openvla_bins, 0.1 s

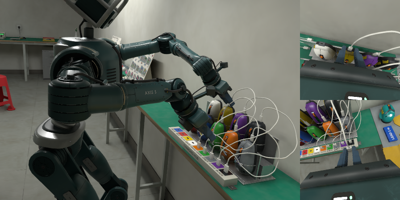R 187 111 842, 59 67 45, 35 29 -89, 15. L 329 8 1117, 62 65 45, 35 29 -89, 26. Base. Camera 1307, 7 -96 -28

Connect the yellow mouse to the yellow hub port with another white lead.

128 128 128 128 128 128 0 127 127 127 128 128 128 60 128 128 128
